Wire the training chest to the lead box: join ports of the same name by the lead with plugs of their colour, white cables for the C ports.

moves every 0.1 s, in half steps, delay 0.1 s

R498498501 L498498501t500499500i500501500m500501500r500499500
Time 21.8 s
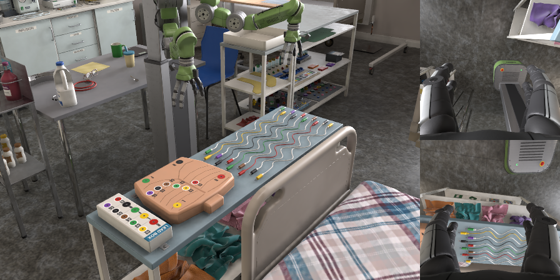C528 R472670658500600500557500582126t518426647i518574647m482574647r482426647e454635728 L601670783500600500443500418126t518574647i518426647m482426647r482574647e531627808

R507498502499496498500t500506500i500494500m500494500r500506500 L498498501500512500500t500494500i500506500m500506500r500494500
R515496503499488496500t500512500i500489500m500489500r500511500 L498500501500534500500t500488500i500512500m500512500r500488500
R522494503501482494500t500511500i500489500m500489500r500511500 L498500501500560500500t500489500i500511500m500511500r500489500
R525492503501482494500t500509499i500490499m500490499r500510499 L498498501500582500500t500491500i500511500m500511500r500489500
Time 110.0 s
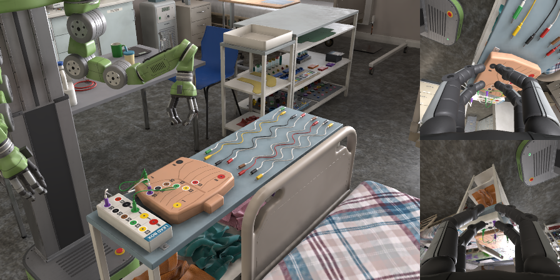C528 R371670497532594513462500593017t518483647i518516647m482516647r482483647e325640556 L469669602490594468595499470017t518516647i518484646m482484647r482516647e407637646

B503523500
B504528500
B505533500
B506538500
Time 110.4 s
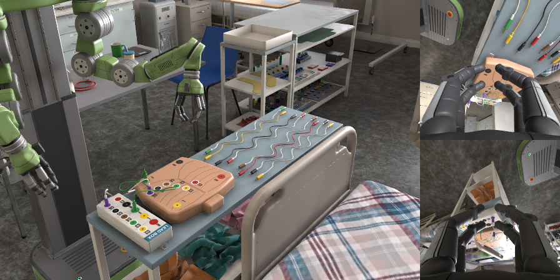C528 R380670504532594513462500593017t518483647i518516647m482516647r482483647e334640564 L478669609490594468595499470017t518516647i518484646m482484647r482516647e417637654

B507543500
B508547500
B508551500
B508554500
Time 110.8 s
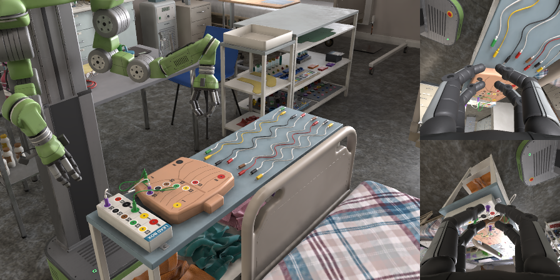C528 R393670514532594513462500593017t518483647i518516647m482516647r482483647e346640573 L491669619490594468595499470017t518516647i518484646m482484647r482516647e429637663

L501500504 B509557500
B510560500
B510563499
B510565499
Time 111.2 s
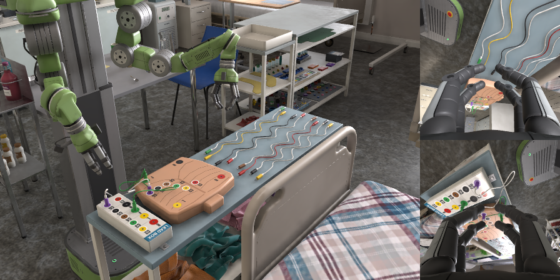C528 R416670532532594513463500593017t518483647i518516647m482516647r482483647e372640593 L514669637490594468595499470017t518516647i518484646m482484647r482516647e454637683

B510566500
B510566500
B510567500
B510566500
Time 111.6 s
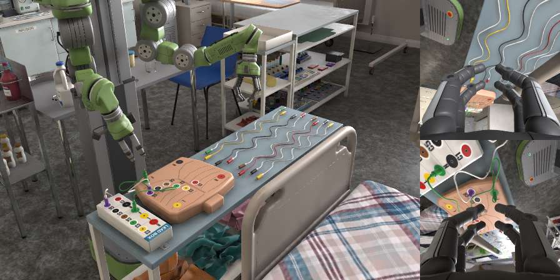C528 R437670548531594513463500593017t518483647i518516647m482516647r482483647e390640606 L535669653490594468595499469017t518516647i518484646m482484647r482516647e472637697

B511566500
B511565500
B510563500
B509561500
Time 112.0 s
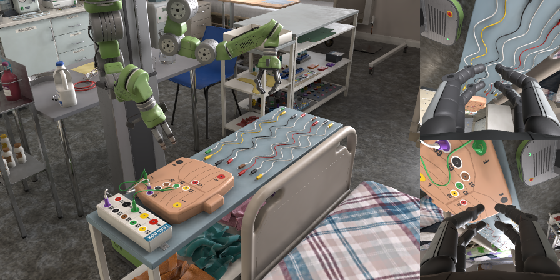C528 R463670569531594513463500593017t518483647i518516647m482516647r482483647e419640629 L561669673490594468595499469017t518516647i518484646m482484647r482516647e501637719

B509559499
B509556499
B508552500
B507548500
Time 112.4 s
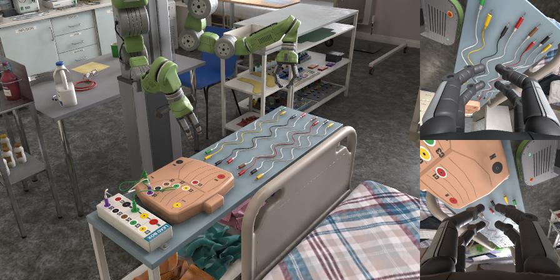C528 R483669585531594512463500593017t518483647i518516647m482516647r482483647e438640644 L581669689490594467595499469017t518516647i518484646m482484647r482516647e521637734

B507544500
B507539500
B505534500
B504529500
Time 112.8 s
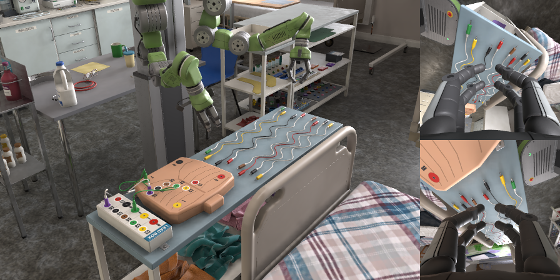C528 R497669595531594512463500593017t518483647i518516647m482516647r482483647e450640653 L595669700490594467595499469017t518516647i518484646m482484647r482516647e532637743

B504524500
B503518500
B502512500
B501507500
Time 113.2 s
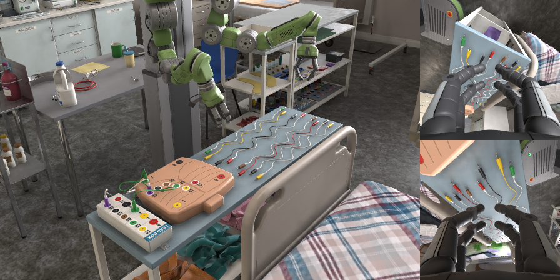C528 R506670602531594512463500593017t518483647i518516647m482516647r482483647e459640660 L604669707490594467595499469017t518516647i518484646m482484647r482516647e542637750

hold
hold
hold
hold
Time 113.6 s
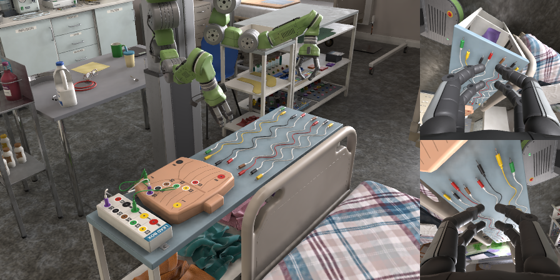C528 R507670603531594513463500593017t518483647i518516647m482516647r482483647e460640661 L605669707490594468595499469017t518516647i518484646m482484647r482516647e542637751

hold
hold
L491510492517504489500t500505500i500495501m500495500r500505500
L481522482537510479500t500511500i500489501m500490500r500510500
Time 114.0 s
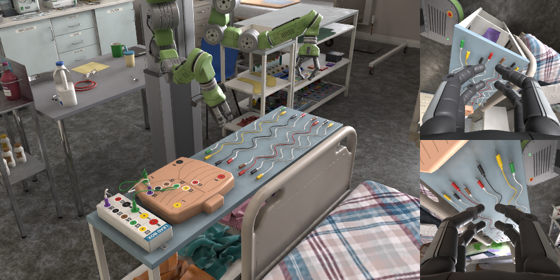C528 R507670603531594513463500593017t518483647i518516647m482516647r482483647e460640661 L605670707491595469595499469017t518516647i518484646m482483647r482517647e542638750

L474530472549512472500i500490500m500490500r500510500
L470536467556514468500e474520462
L468540464559514465500e471512462
L468540464559514465500m500499500e472512461
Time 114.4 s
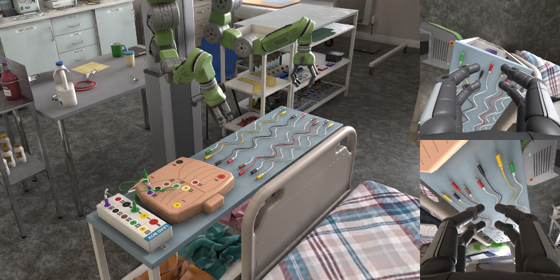C528 R507670602531594513463500593017t518483647i518516647m482516647r482483647e460640661 L600677701511599507590493458038t518527647i518474647m482473647r482527647e536642742

L469542466559516465500
L469544466559516465500
L468546464559514465500
L466546463557514466500
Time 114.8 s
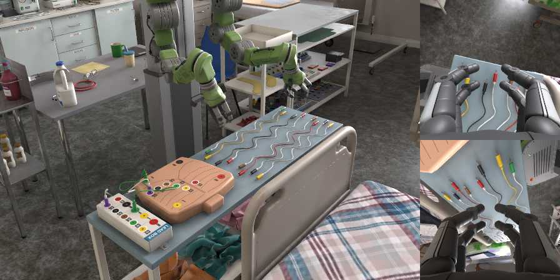C528 R507670603531594513463500593017t518483647i518516647m482516647r482483647e460640661 L594686694539580546582492444038t518527647i518473646m482473647r482527647e531646731

L467544467554514469500
L470542470550514470500
L476536478539512475500
L483526485528508484500
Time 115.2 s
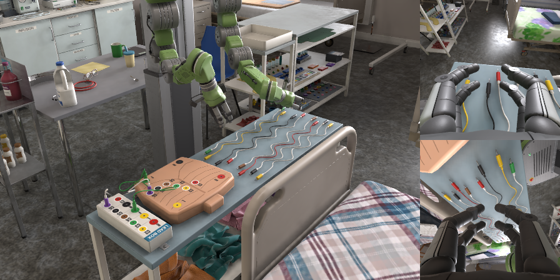C528 R507670602531594513463500593017t518483647i518516647m482516647r482483647e460640661 L588694688558548566576497435038t518527647i518473646m482473647r482527647e529648719

L491514494514504492500
hold
hold
hold
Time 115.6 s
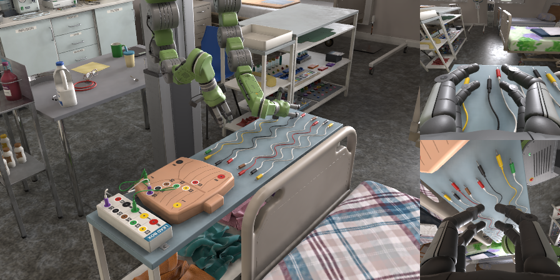C528 R507670602532594513463500593017t518483647i518516647m482516647r482483647e460640661 L586698685564534569573500432038t518527647i518473646m482473647r482527647e528648713

hold
hold
L500502500
hold
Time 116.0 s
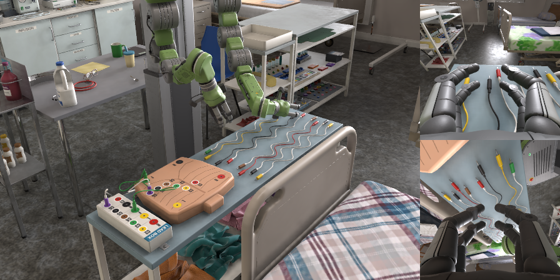C528 R507670602532594513463500593017t518483647i518516647m482516647r482483647e460640661 L586698685564534569573500432038t518527647i518473646m482473647r482527647e528648712

L500500503
hold
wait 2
L506508511t500494500i500505500m500506500r500494500
L512518519t500489500i500511500m500511500
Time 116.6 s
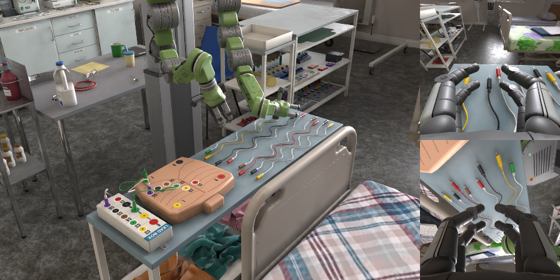C528 R507670602532594513463500593017t518483647i518516647m482516647r482483647e460640661 L586698686564534569573500432038t518527647i518473646m482473647r482527647e529649713

L512522519t500495500m500505500r500494500
L508522514500502500500t500495500i500505500m500506500r500494500
L505520506t500496499i500503499m500505499r500495499
L501518504t500487496i500515494m500517494r500483494
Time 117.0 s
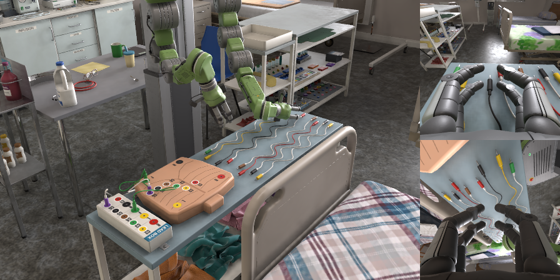C528 R507670602532594513463500593017t518483647i518516647m482516647r482483647e460640661 L588703688564534568573500431021t518519647i518483647m482481647r482520647e529651714

L498512501500500500500t500497499i500504499m500504499r500496499
L498508501t500503501i500497501m500496501r500502501
Li500493503m500494502r500505502
Lm500494502
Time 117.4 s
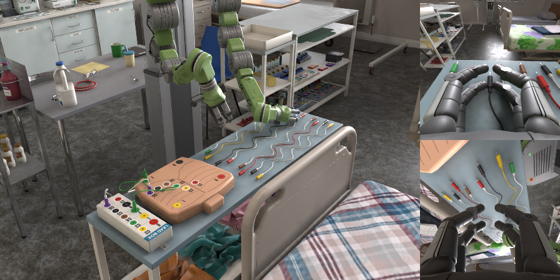C528 R507670602532594513463500593017t518483647i518516647m482516647r482483647e460640661 L589705688565534568573500431009t518513645i518488645m482487645r482513645e530651713

Li500498501r500505502
Lm500495502
Lt500503500i500498500m500499501r500500501
Li500497500m500521490r500479490
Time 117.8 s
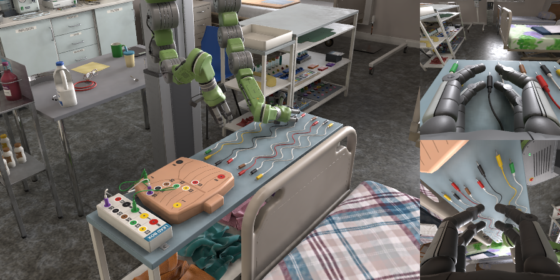C528 R507670602532594513463500593017t518483647i518516647m482516647r482483647e460640661 L588705688565534568573500431017t518516646i518484646m482485646r482516646e530651713

Li500497500
Lt500501500m499517492r499484492
Lm499516492r499485493
Lm499516492r499485493
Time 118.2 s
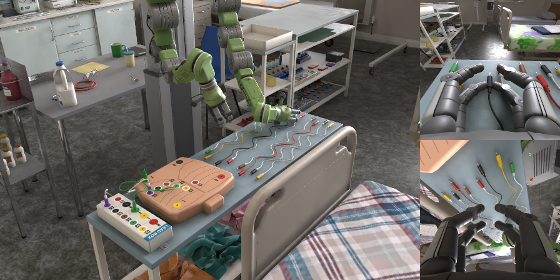C528 R507670602532594513463500593017t518483647i518516647m482516647r482483647e460640661 L589705688565534568573500431023t518519646i518481647m482489644r482511645e530651713

Lm499516492r498485493
Lm499516493r498485493
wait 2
R507506510491498512500t500497500i500503500m500503500r500497500 L499480506497498502500
R516514518484494522500t500491500i500509500m500509500r500491500 L499456506492498506500
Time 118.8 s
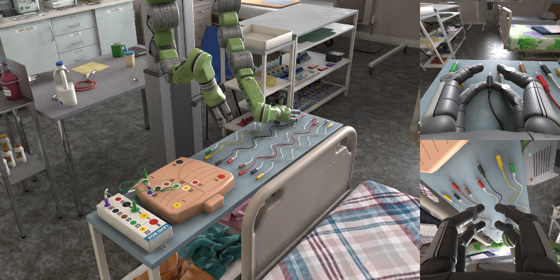C528 R507671603528595511462501593018t518483647i518517647m482517647r482483647e460640662 L588704688564535568573500432023t518519646i518481647m482489644r482511645e529651714

R521516524479492529500t500490500i500510500m500510500r500490500e518492524 L500444507477494513500e498498517
R522516526477492533500 L500444510465490519500
R524520525477492533500 L500444513457490526500
R524522525477492533500 L500446513455488527500
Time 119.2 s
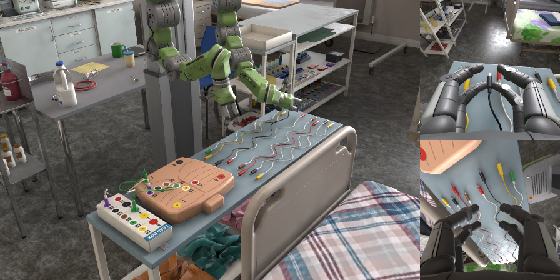C528 R511674606508600498457505590037t518473647i518526647m482526647r482474647e463639666 L588694689556555562576495436023t518519646i518481647m482489644r482511645e529650721

R524520525477492533500 L500446510455486527500
R525522523477492533500 L500448510455488527500
R525524523477492533500 L498450511453488528500
R525524526479492531500 L497452510453486528500
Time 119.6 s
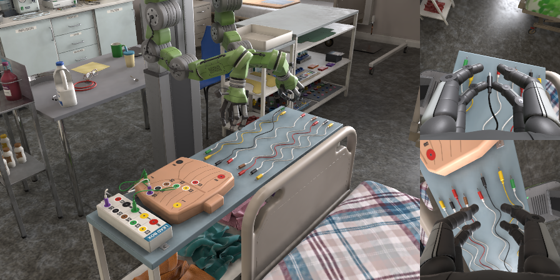C528 R516680611480596479449508585038t518473647i518527647m482527647r482473647e470640671 L587682691533586538584491446023t518519646i518481647m482489644r482511645e530642734

R523522527479492531500 L497452510455486527500
R523524527477492533500 L500456513455488527500
R525526526477492533500 L510464523458488524500e510494533
R525526526477492533500 L521474534463490524500e515506529
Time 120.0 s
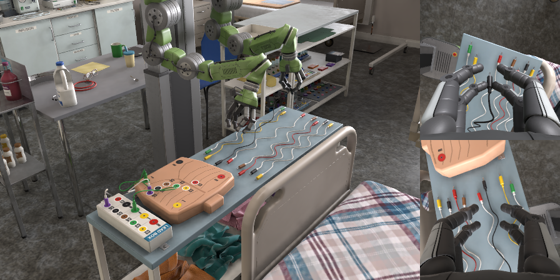C528 R521685616459583461441509580038t518473647i518527647m482527647r482473647e478640674 L588673693513599508590492458023t518519646i518481647m482489644r482511645e532638743

R524526525479492531500 L532484541469492519500e515508526
R525526523479492531500 L536492543477494515500
R524530525480492533500 L537496545480494513500
R523530527479492531500 L537496545478494511500
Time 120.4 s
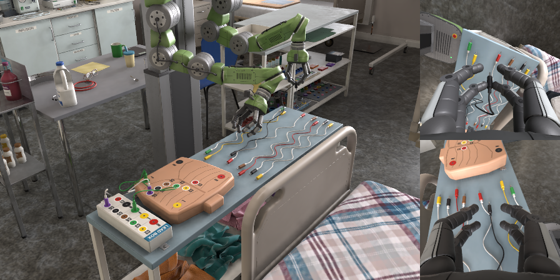C528 R527691621443562447435505576038t518473647i518527647m482527647r482473647e489641676 L595671702500599488593496464023t518519646i518481647m482489644r482511645e535638748

R522528526479490531500 L535496546477494513500
R521526524480490530500 L534496545480494513500
R517524519483494523500 L532496539481496512500
R512518516486496518500 L526498531484496509500
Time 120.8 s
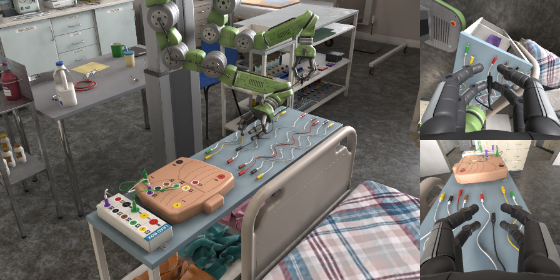C528 R532696626435539435430501571038t518473647i518527647m482527647r482473647e503641678 L603670711491595471595500468023t518519646i518481647m482489644r482511645e540636752

R504510509493496510500 L512498519491496504500
L500498507
hold
hold
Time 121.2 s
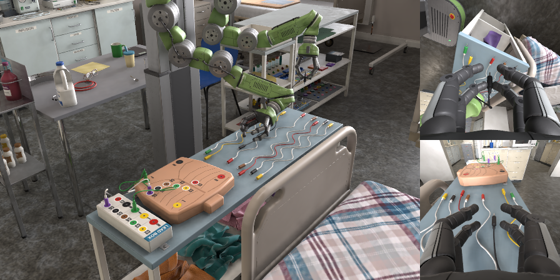C528 R533698627434534433428500570038t518473647i518527647m482527647r482473647e506641679 L605670713489594467595500469023t518519646i518481647m482489644r482511645e541636753

hold
R500498500
L499498498
L498498497
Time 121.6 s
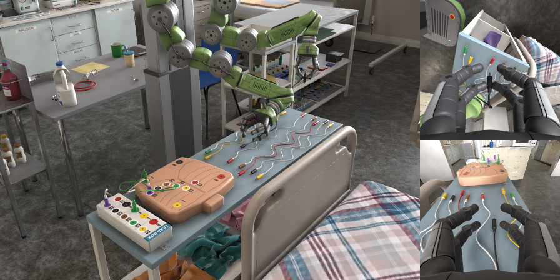C528 R533697627434534433428500570038t518473647i518527647m482527647r482473647e506641679 L605670713489594468595500469023t518519646i518481647m482489644r482511645e541636753

hold
hold
hold
hold
R485510497500502500500t500506500i500495500m500495500r500506500e502498499 Le504508499
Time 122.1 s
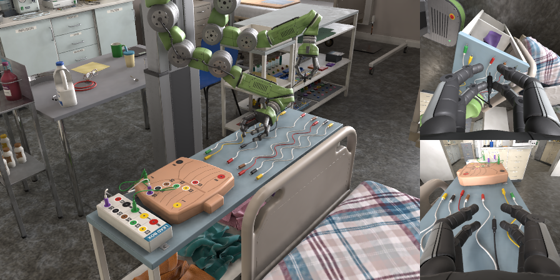C528 R533697627434534433428500570038t518473647i518527647m482527647r482473647e506641679 L605670713489594468595500469023t518519646i518481647m482489644r482511645e541636753

R475522494500504500500t500511500r500510500
R475526494t500505500i500494500m500495500r500505500
R482524496502502499500t500505500i500494500m500495500r500506500
R489522498i500494500m500495500
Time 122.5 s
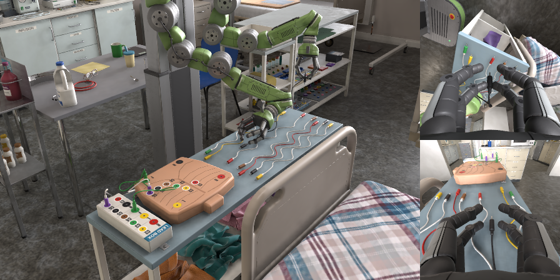C528 R529702626433534434430500571025t518481647i518522647m482522647r482480647e505643678 L605670713489594468595500470023t518519646i518481647m482489644r482511645e541637752

R494518499t500504499i500494498m500494498r500506498
R498512501t500513495i500482493m500482493r500519492
R498506501t500500501i500499500m500499500r500499500
Rt500496501i500504502r500495502
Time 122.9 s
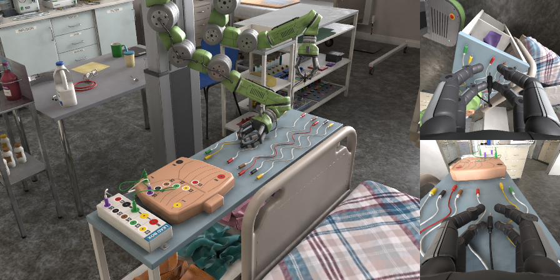C528 R528706626433534434430500572009t518487645i518512645m482513645r482488644e505644678 L605670713489594468595500470023t518519646i518481647m482489644r482511645e541637752

Rm500504503r500493503
Rm500504502r500494502
Rm500504502r500494502
Rt500497500i500504500m500497500r500502501
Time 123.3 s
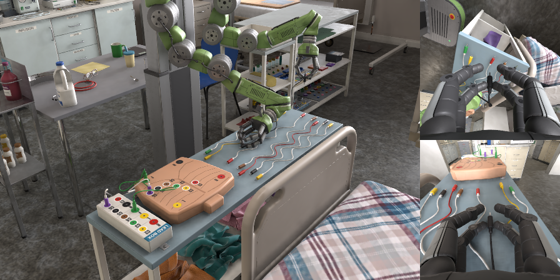C528 R529706626433534434430500571016t518483646i518516646m482514646r482486646e505644678 L605670713489594467595500470023t518519646i518481647m482489644r482511645e541637752

Rm500480490r500521490
hold
Rm500484492r499517491
Rr499516492
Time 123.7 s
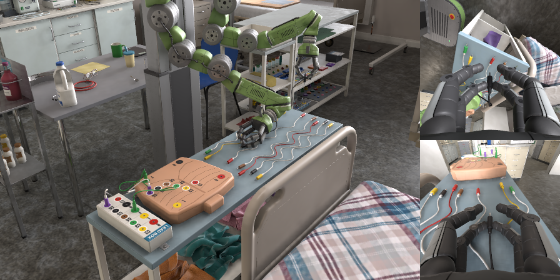C528 R529706626433534434430500571023t518481646i518519646m482511644r482488645e505644678 L605670713489594468595500469023t518519646i518481647m482489644r482511645e541637752

R496502501500500500500r498516492
Rr498516492
Rr498516492
Rr498516492
Rr497516492
hold
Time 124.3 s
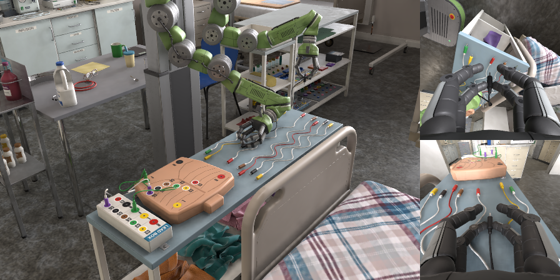C528 R529706626433534434430500571023t518480646i518520646m482511644r482488645e505645678 L605670713489594468595500469023t518519646i518481647m482489644r482511645e541637752

hold
R494476499504502495500 L491498492
R492450496509504486500 L487498483
R487442490519506473500e435490494 L483496478
R483446485527510459500e426496489 L481496475e498514494
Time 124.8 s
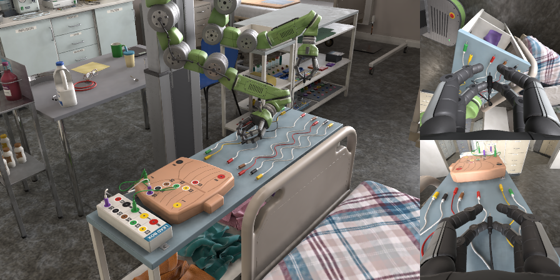C528 R528698625436547439432502573023t518480646i518520646m482511644r482488644e496643678 L603670710489594468595500469023t518519646i518481647m482489644r482511645e540637752

R481448482531512451500 L479498473
R483450481534512449500 L480498470
R483450481536514448500 L480498470500502500500
R483452481536514448500 L479498469
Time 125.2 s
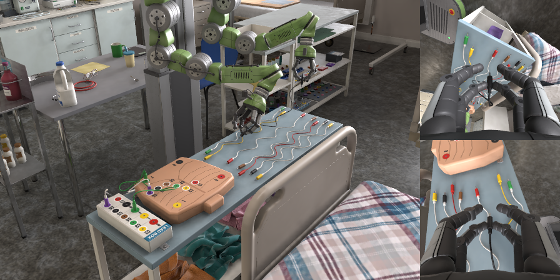C528 R525689622454578457440508579023t518480646i518520646m482511644r482488644e483641676 L600670704489594468595500469023t518519646i518481647m482489644r482511645e540639751

R484454482536514448500 L480498470
R484456482536514448500 L482498473
R483456485536512448500 L482498476
R485458487536512448500 L483498478
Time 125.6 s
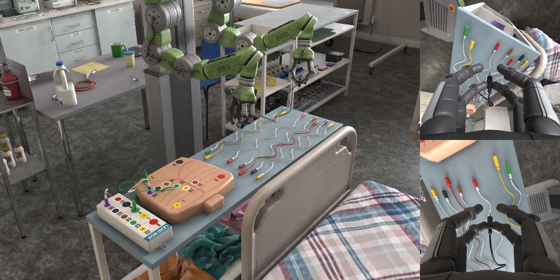C528 R523679618493599488453507588023t518480646i518520646m482511644r482488644e470641671 L595670697489594468595500469023t518519646i518481647m482489644r482511645e538640749

R486462485532512450500 L487498483
R489468488529510455500e475508481 L489498486
R492474493525508466500e481506485 L490500487
R494480495518506474500e486504488 L493500490
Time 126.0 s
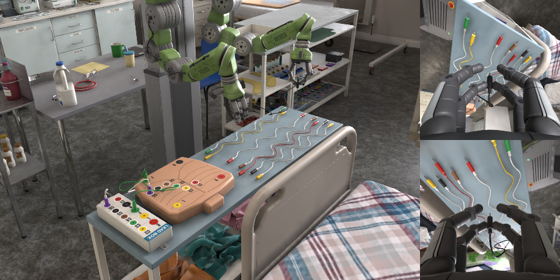C528 R521671616526596509461501592023t518480646i518520646m482511644r482488644e464643667 L593670693489594468595500469023t518519646i518481647m482489644r482511645e537640748

R496488498509504486500 L496498495
hold
hold
hold
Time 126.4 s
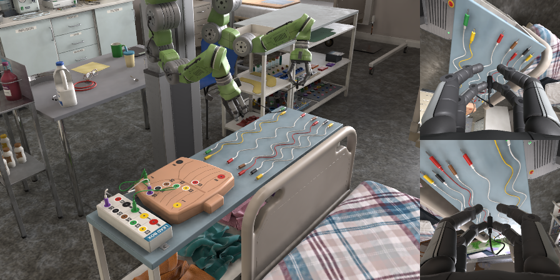C528 R521670616532594513463500593023t518480646i518520646m482511644r482488644e462643667 L593670692489594468595500469023t518519646i518481647m482489644r482511645e537640748

hold
hold
R498500501 L497498502
hold
R498500501
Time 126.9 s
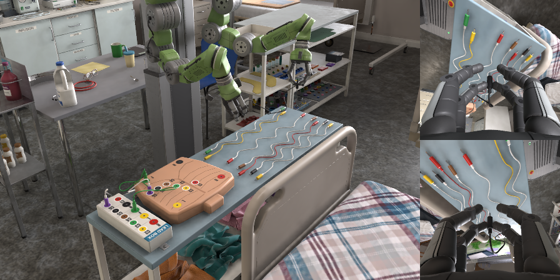C528 R521670616532594513463500593023t518480646i518520646m482511644r482488644e463643667 L593670692489594468595500469023t518519646i518481647m482489644r482511645e537640748

hold
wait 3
B499496500
B498491500
B497484500
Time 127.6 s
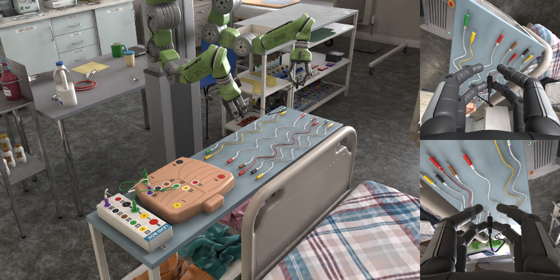C528 R521670616531594513463500593023t518480646i518520646m482511644r482488644e461643666 L592670692489594468595501469023t518519646i518481647m482489644r482511645e536640747

B495477500
B493470500
B492465500
B492460500
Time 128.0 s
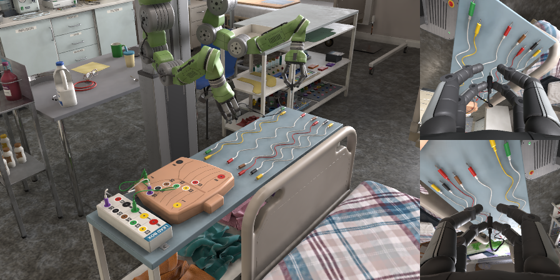C528 R511670609532594513463500593023t518480646i518520646m482511644r482488644e450643659 L583670686489594468595500469023t518519646i518481647m482489644r482511645e525640740

B491454501
B489449501
B488446500
B487443500
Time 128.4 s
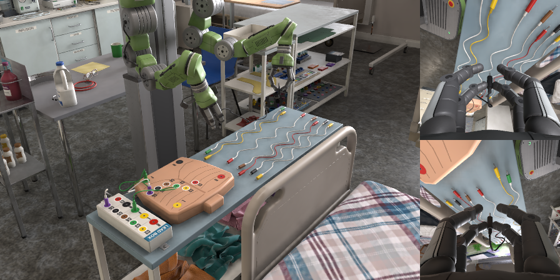C528 R494670597531594513463500593023t518480646i518520646m482511644r482488644e432643646 L565670674489594468595501469023t518519646i518481647m482489644r482511645e507640727

B487440500
B487437500
B486435500
B486434501
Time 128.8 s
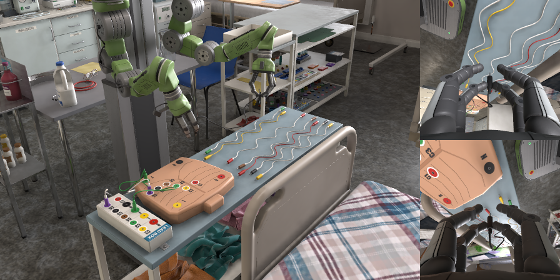C528 R471670582532594513463500593023t518480646i518520646m482511644r482488644e409643630 L542670658489594468595500469023t518519646i518481647m482489644r482511645e483640711

B486434501
B486435500
B486436500
B486438501
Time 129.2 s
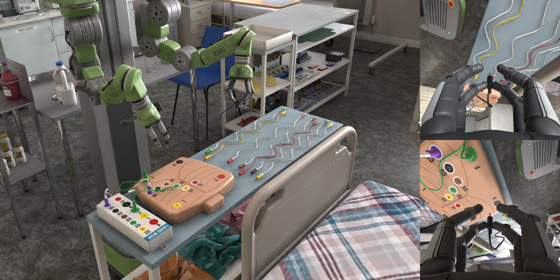C528 R446670564532594513463500593023t518480646i518520646m482511644r482488644e385643613 L517670641489594468595500469023t518519646i518481647m482489644r482511645e459640694

B487440501
B488443500
B489447500
B489451500
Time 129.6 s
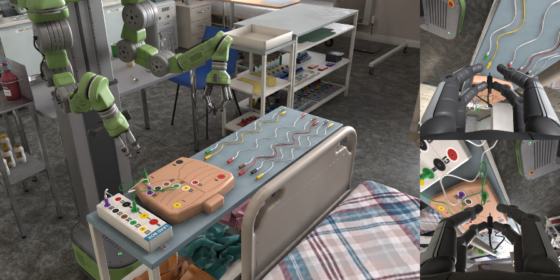C528 R424670549532594513462500593023t518480646i518520646m482511644r482488644e363643598 L495670626489594468595500469023t518519646i518481647m482489644r482511645e438640680

B490456500
B492462500
B493467500
B494473500
